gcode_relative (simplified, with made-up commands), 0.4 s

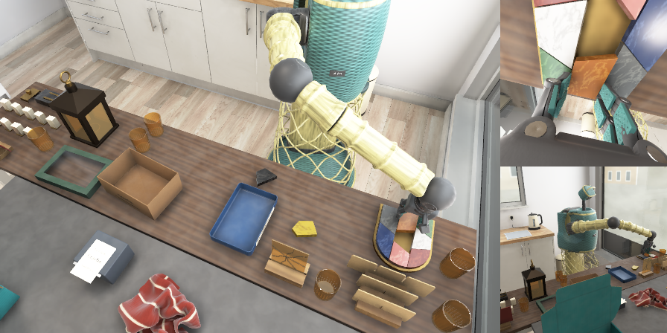R 727 222 53, -30 12 -95, -38 -93 1, 53. Base. Camera 1312 -231 1002, -62 -7 -78, -8 100 -2

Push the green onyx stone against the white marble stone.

G91 G1 X-0.3 Y0.1 Z-2.8 A0.0 B0.0 C0.0 S43.0
